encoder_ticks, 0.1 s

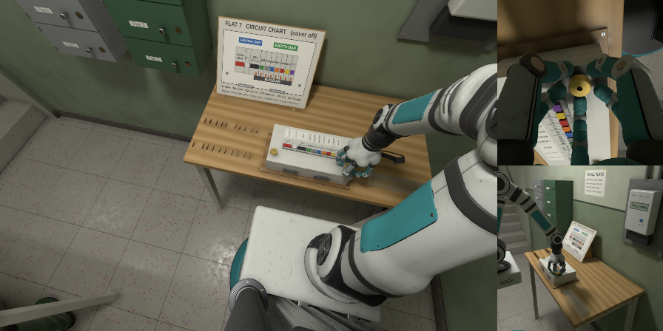R joints 12 6 137 0 36 -128, 402 -72 93, 0 0 -100, -44 90 0, 36, tips 0 -26 147, 25 -8 146, 15 21 146, -16 21 147, -25 -8 147. Torso joints 685. Base. Camera 2 201 760, 43 10 -90, 23 -97 0
2187,2122,3611,2051,2458,589,36,0,-26,147,25,-8,146,15,21,146,-16,21,147,-25,-8,147,685,0,0,2048

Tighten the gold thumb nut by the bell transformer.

2187,2121,3610,2050,2460,303,36,0,-26,147,25,-8,146,15,21,146,-16,21,146,-25,-8,147,685,0,0,2048
